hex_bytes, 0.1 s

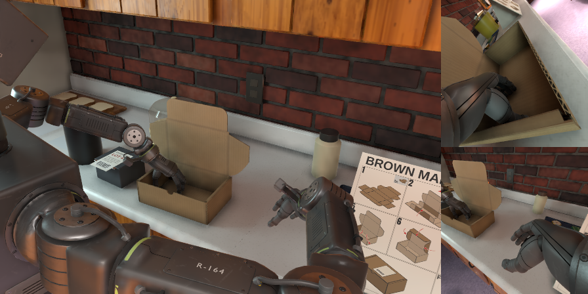R 122 537 702, -54 81 23, 38 -1 92, 40, tips 13 13 104, 18 66 105, 3 66 106, -10 66 102, -23 68 92. L -166 675 1013, 0 100 0, -98 0 18, 56, tips 14 -8 104, 18 -76 105, 4 -75 105, -10 -76 102, -23 -77 91. Base. Camera 1589, 0 46 89, 100 0 0

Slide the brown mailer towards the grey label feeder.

8028078038008008007FD8008008008008008008008008008008008008008008007FD7F97DC80080080046A800800800800800800800800800800800800800800800800800800
